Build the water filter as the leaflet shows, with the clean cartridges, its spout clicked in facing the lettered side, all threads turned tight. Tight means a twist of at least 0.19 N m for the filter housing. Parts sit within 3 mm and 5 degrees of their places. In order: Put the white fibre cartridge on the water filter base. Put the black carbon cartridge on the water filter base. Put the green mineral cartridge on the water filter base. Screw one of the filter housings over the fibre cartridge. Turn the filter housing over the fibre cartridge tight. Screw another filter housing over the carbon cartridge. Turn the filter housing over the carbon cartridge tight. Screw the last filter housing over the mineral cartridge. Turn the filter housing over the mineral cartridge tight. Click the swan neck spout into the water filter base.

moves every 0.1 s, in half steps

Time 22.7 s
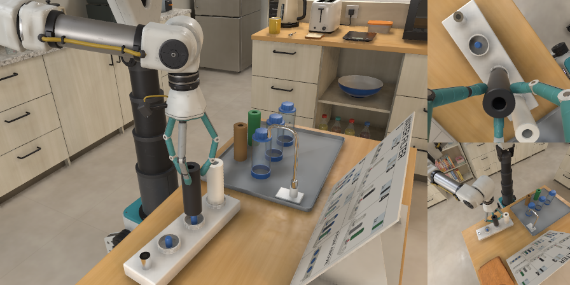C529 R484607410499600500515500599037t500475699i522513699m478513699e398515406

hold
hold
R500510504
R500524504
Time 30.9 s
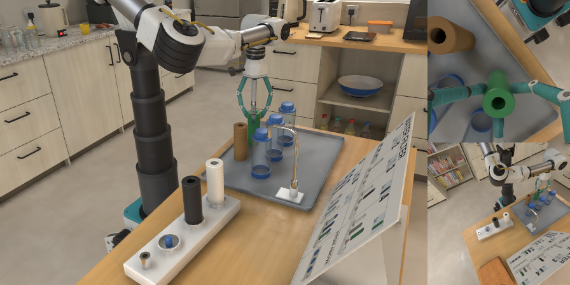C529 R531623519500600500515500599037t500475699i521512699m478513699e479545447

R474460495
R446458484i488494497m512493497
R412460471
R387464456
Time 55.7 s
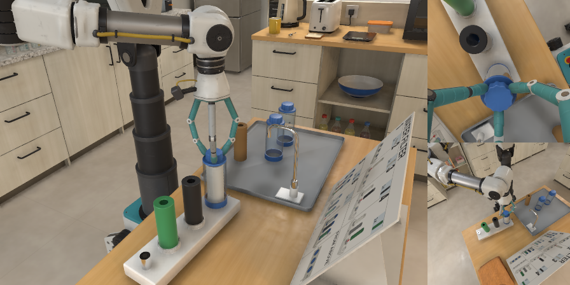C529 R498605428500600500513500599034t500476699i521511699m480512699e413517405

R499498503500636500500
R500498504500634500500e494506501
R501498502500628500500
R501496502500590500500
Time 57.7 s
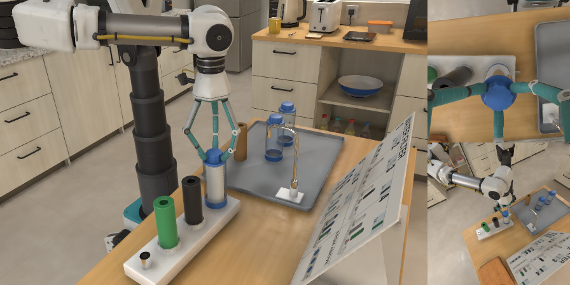C529 R498605428500600500591500542039t500474699i522513700m477513699e413519406

Rt500498500i502501500m498501500
Rt500495500i504503500m496502500
Rt500497500
Rt500498500
Rm499501500
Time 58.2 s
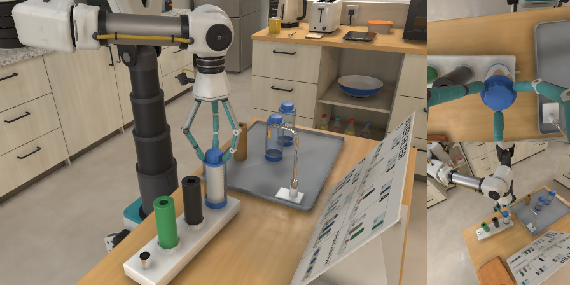C529 R498605428500600500591500542047t500470699i526515700m474515700e413519406

R500498504500474500500
R500498504500428500500
R499498503500388500500
R499498503500366500500e498486497
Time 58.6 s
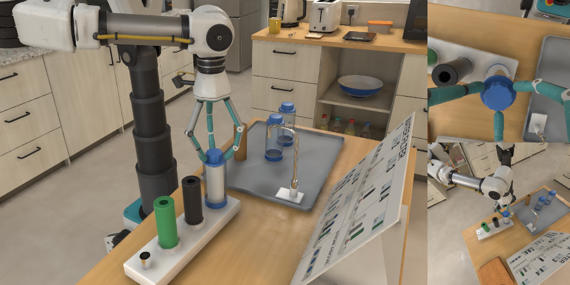C529 R498605429500600500571500570048t500470699i526516700m473515700e413519406

R499498503500360500500
R499496503500358500500
R499498503500358500500
R499496503499358498500
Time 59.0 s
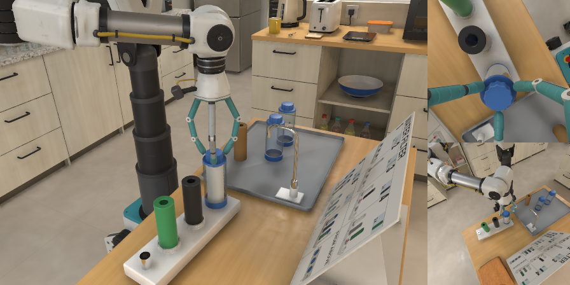C529 R498605429500600501493499600048t500470699i526516700m473515700e414517405

R499498503499358498500
R499498503499358498500e499488498
R499498503500358500500
R499496503500358500500
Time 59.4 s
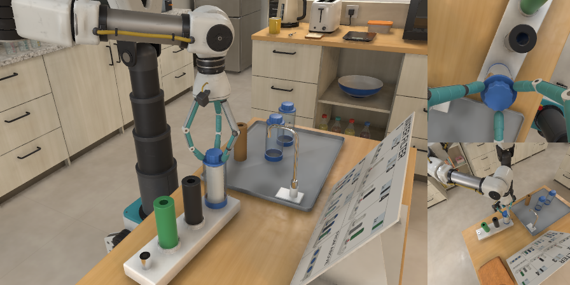C529 R498605428500600500426500567048t500470699i526516700m473515700e414515405

R499496503500358500500
R499498503500358500500
R499498503500358500500
R500498504499358498500e499488498
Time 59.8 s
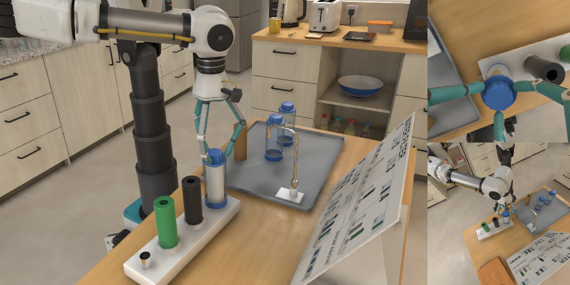C529 R498605428500600500403500477048t500470699i526516700m473515700e414515405

R499498503499358498500
R499496503499358498500
R499498503500358500500
R499496503500358500500
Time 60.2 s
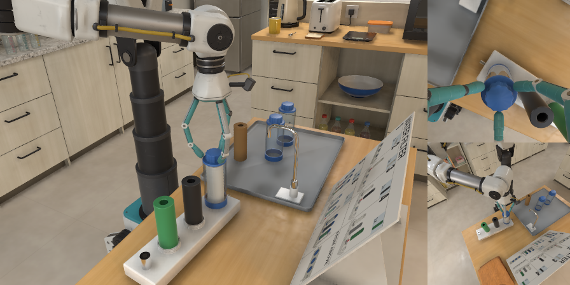C529 R498605428500600500455500411048t500470699i526516700m473515700e414513405

R499498503500356500500
R499498503500356500500e499488498
R499498503500384500500
R499498503500430500500
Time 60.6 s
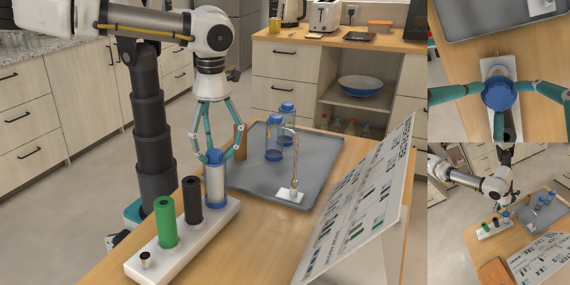C529 R498605428500600500537500407048t500470699i526516700m473515700e415511404

hold
hold
R499496503
hold
Rt500504501i495497500m505497500
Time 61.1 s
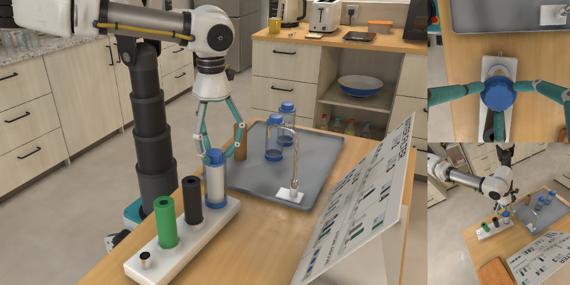C529 R498605428500600500548500412048t500470699i526516700m473515700e415511404

Rt500510501i490494500m510494500
Rt500511500i490494500m510494500
Ri494496500m501499500
Rt500506498i492495497m509495497
Rt500512495i484490493m517490493
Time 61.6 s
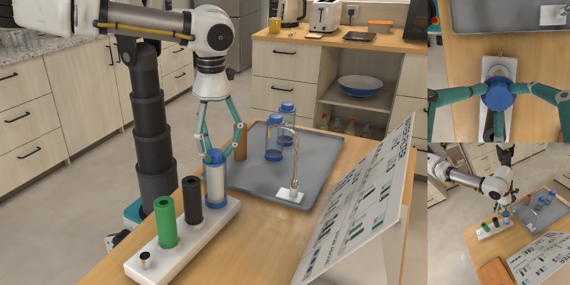C529 R498605428500600500548500412035t500476700i520512700m478512700e415511404

Ri485491494
Ri486491495m516492495
R499498503500524500500t500513496i484490494m517491494
R499498503500568500500t500515496i482489493m520490493
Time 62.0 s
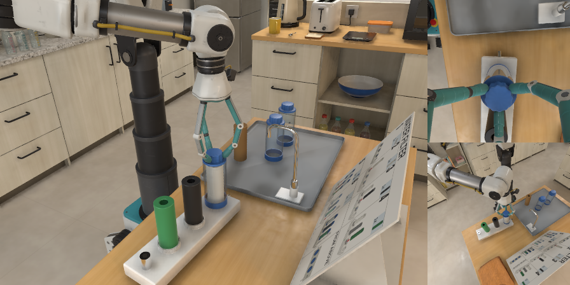C529 R498605428500600500541500409034t500477699i521511699m480513699e415511404

R499498503500606500500t500516496i480489493m520488493
R500498504500626500500i479490493
R500498504498632501500i478490492m519486493
R500498504498634501500
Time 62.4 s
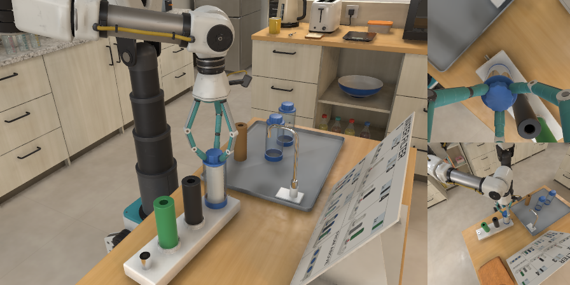C529 R498605428500600500477500403034t500477699i521511699m480513699e414513405

R499498503500634500500e496502500
R499498503500634500500
R499498503500634500500
R499498503500634500500
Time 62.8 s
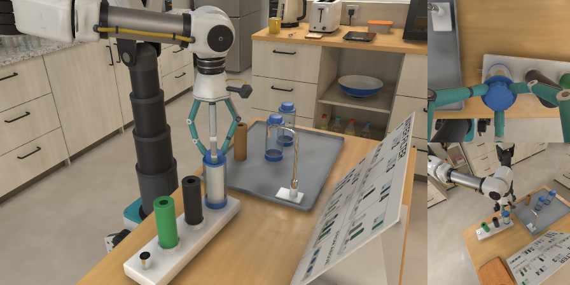C529 R498605428500600500409500459034t500477699i520511699m480513699e414514405

R499498503500634500500
R500498504500634500500
R500498504500636500500i477490492
R500498504500636500500e496502500
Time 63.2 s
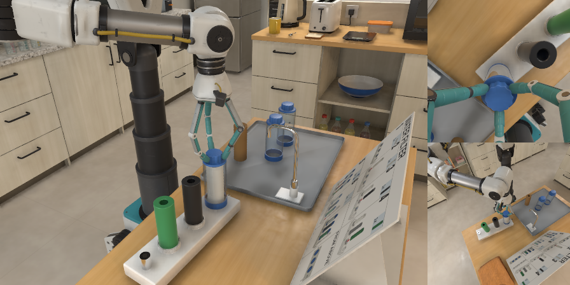C529 R498605428500600500408500539034t500477699i520512699m480513699e414516405

R500498504500634500500
R500498504500634500500
R500498504500634500500
R500498504500634500500
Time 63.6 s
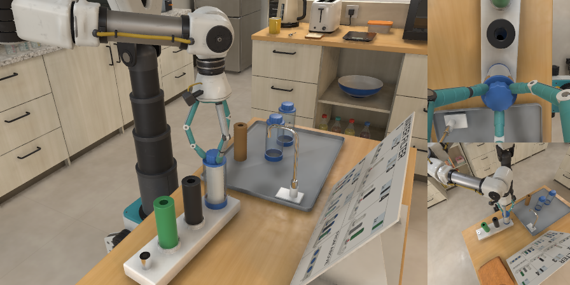C529 R498606428500600500466500594034t500477699i520512699m480512699e414516405

R500498504500634500500
R500498504500634500500e494506501
R500498504500628500500
R500498504500618500500i477491492m519486493
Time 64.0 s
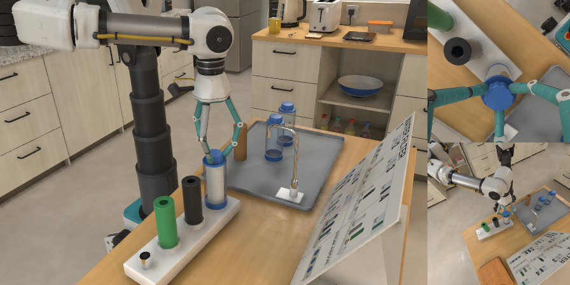C529 R498606428500600500544500590033t500477699i521511699m481513699e413518406

R500498504500604500500
R499498503500588500500i475494492m517484493
R498498504500570500500i474496492m515483493
R499496505500554500500i473498492m513481493
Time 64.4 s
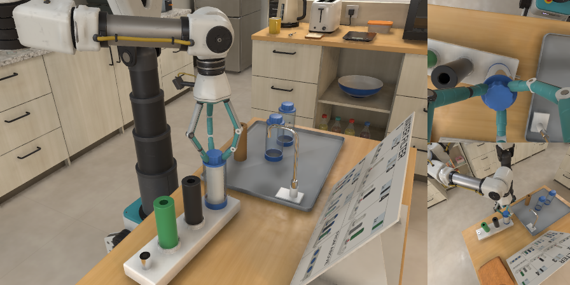C529 R498606428500600500582500557033t500477699i522508699m483515699e413519406

R499496505500536500500
R500496504500520500500i472500492m512478493
hold
Ri471503492m511475493
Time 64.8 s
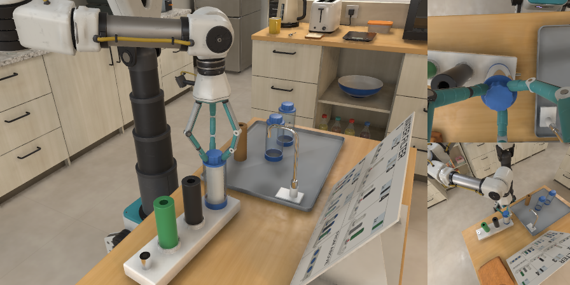C529 R498606428500600500588500548033t500477699i522507699m484516699e413520406

Rm510474493
hold
Rt500508498i487498497m507490497
Rt500501500i500499500m501500500
Rt500499500i501501500m499500500
Rt500499500i501502500m498500500
R500498504500502500500t500498500i501503500m498500500
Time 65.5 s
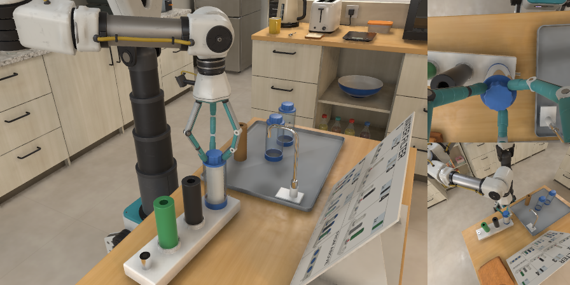C529 R498606428500600500588500547038t500474699i524508699m482517699e413520406

Rt500498500i502502500m497501500
R499498503t500493500i505505500m492502500
Rt500493500i504506500m492500500
Rt500496500i502506500m493499500
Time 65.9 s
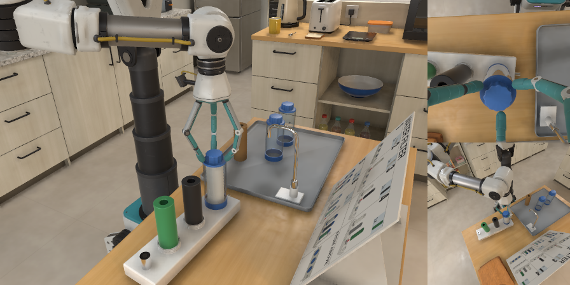C529 R498606429500600500588500547051t500467700i529514699m474518699e413520406

hold
R499488503500492500500m498499500
R499468503500478500500i500501500
R503454510500454500500e501476495
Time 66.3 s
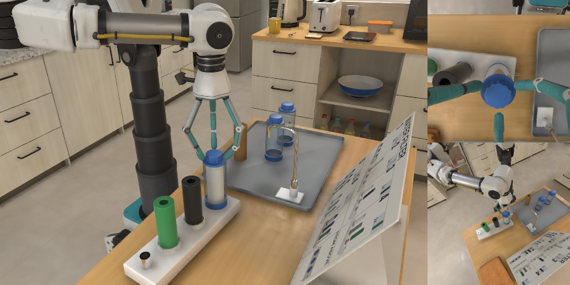C529 R498603428500600500584500554053t500467700i528516699m472517699e413519406

R514450522500428500500
R527460544500408500500
R547470570500398500500
R561480589500396500500
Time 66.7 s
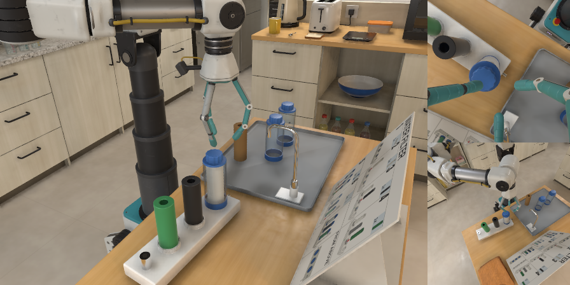C529 R503596437500600501544499590053t500467700i528516699m472517699e419517405

R571488602498396501500
R573496608498396501500
R574500610500396500500e609506525
R575502609500394500500
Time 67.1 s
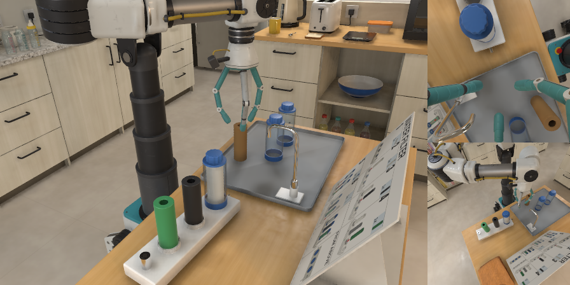C529 R516596455499600500481500598053t500467700i528516699m472517699e439519409

R575504609499394498500
R574508610499394498500
R573510608502396499500
R573512608502396499500
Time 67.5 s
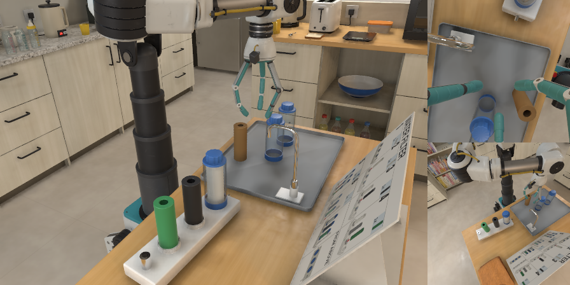C529 R530598474499600500426499567053t500467700i528516699m472517699e459520417

R573514608502396499500
R570518603501396497500
R563524593499396498500
R549530573499406498500
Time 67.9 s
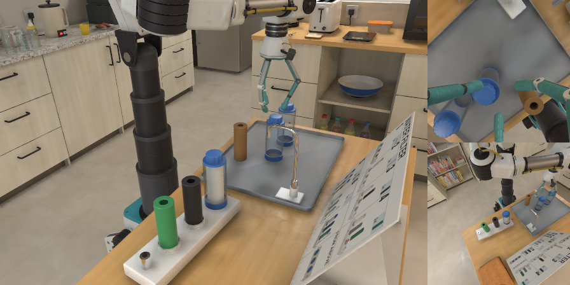C529 R542602491499600500400499509053t500467700i528516699m472517699e476521430

R534532552499426498500
R518526529501452497500
R506514513
R500504504502492499500
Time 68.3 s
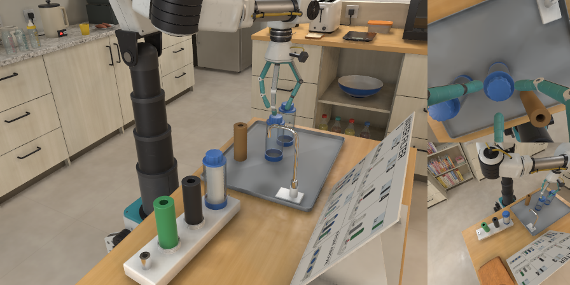C529 R545606496500600500402500481053t500467700i528516699m472517699e482523435

hold
hold
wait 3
R499500503
hold
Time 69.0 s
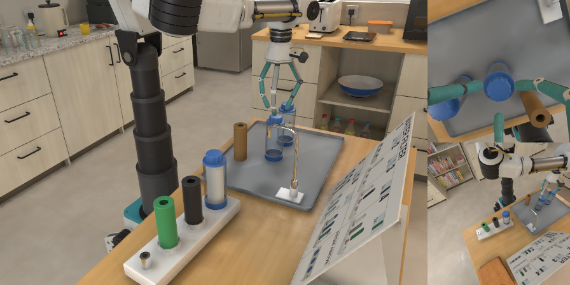C529 R545606496500600500402500481053t500467700i528516699m472517699e481523435

hold
hold
R499514503
R498530504
R498540504
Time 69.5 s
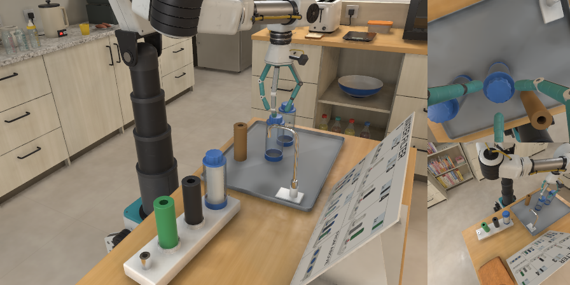C529 R545609496500600500402500481053t500467700i528516699m472517699e481524436

R499538503
R499524503
hold
R499502503
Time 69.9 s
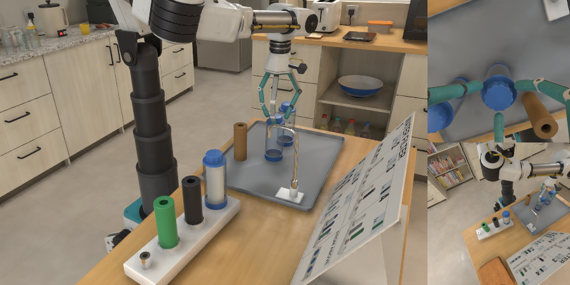C529 R545614496500600500402500481053t500467700i528516699m472517699e481527436

hold
hold
Rt500506500i495497500m504497500
Rt500511500i491495500m509494500
Rt500512500i490494500m510494500
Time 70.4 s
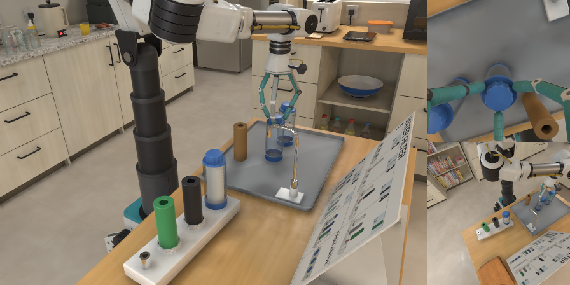C529 R545614496500600500402500481047t500471700i526515699m474515699e481527436

Rt500512500i490494500m510494500
Rt500502499i498499499m502499499
Rt500505497i493496497m507496497
Rt500509496i487492495m512492495
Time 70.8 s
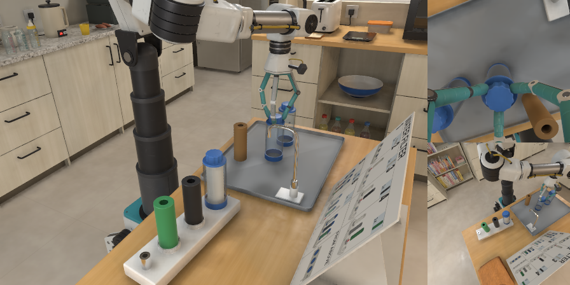C529 R545614496500600500402500481035t500477699i521512699m479512699e481527436

Rt500511496i485491495m514492495
Rt500511497
hold
Rt500510498
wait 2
R498470501500492500500
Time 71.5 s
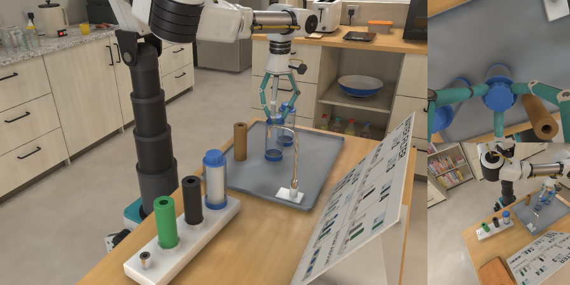C529 R545614496500600500402500481034t500478699i521512699m480512699e481527436

R496442498500480500500
R490412487500462500500
R480400475500446500500
R465392454500436500500
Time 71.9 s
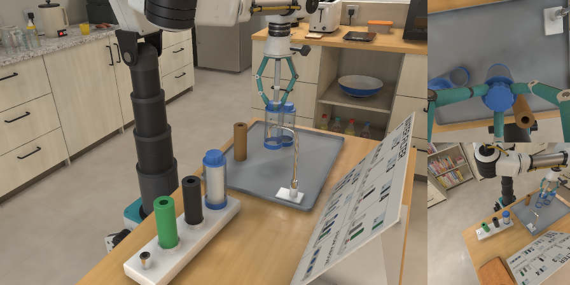C529 R543599493500600500409500458034t500478699i521512699m480512699e480520432

R451394434498430501500
R437400416498430501500
R429408407500428500500
R422416398501428502500
